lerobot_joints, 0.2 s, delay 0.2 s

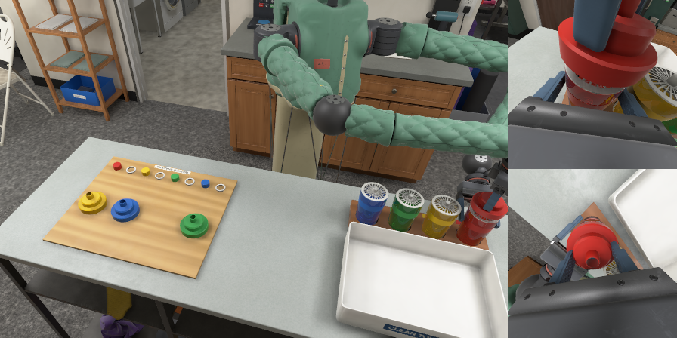R joints 91 -4 -88 62 -90 92 -151, 858 274 211, 0 0 -100, 60 -80 0, 65. L joints 90 61 -113 113 -6 -27 -83, 858 275 117, 85 -39 -34, -42 -91 0, 92. Torso joints 741. Base. Camera 1441 -554 987, -73 14 -67, 18 98 1
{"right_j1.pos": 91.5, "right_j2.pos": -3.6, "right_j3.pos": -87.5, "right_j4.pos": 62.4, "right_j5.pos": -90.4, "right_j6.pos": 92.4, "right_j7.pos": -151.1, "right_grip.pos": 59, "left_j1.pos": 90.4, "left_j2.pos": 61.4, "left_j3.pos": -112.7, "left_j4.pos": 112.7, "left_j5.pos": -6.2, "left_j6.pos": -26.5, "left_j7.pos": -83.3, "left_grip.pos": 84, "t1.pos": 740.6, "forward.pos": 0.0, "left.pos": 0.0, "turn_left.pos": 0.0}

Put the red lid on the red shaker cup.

{"right_j1.pos": 90.2, "right_j2.pos": -3.6, "right_j3.pos": -88.4, "right_j4.pos": 62.4, "right_j5.pos": -91.1, "right_j6.pos": 91.3, "right_j7.pos": -151.0, "right_grip.pos": 50, "left_j1.pos": 90.4, "left_j2.pos": 61.4, "left_j3.pos": -112.7, "left_j4.pos": 112.7, "left_j5.pos": -6.2, "left_j6.pos": -26.5, "left_j7.pos": -83.3, "left_grip.pos": 84, "t1.pos": 740.5, "forward.pos": 0.0, "left.pos": 0.0, "turn_left.pos": 0.0}
